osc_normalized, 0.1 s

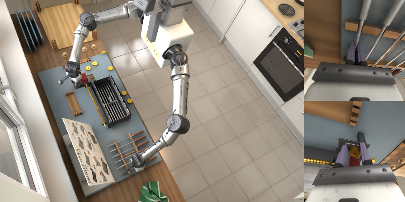R 592 -97 940, 0 1 -100, 42 -91 0, 31. L 450 600 856, 0 0 -100, 0 -100 0, 5. Base. Camera 757 857 2454, -34 -35 -87, -87 46 16

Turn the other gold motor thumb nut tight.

[0.000, 0.000, 0.000, 0.000, 0.000, 0.080, 0.61, 0.000, 0.000, 0.000, 0.000, 0.000, 0.000, 0.99, 0.000, 0.000, 0.000]
